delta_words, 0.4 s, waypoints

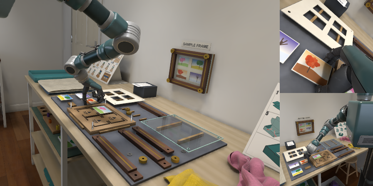R -216 360 1023, -1 100 1, 80 0 60, 58, tips 15 10 125, 24 83 126, 6 83 125, -10 40 62, -21 39 56. Base. Camera 1188, 3 27 96, 100 -10 0

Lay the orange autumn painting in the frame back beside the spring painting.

R right 4 up 49 near 19 tipnear 1 tipright 1 close 15t501508500i500496500m500496499r500500496l500500497 B500500500
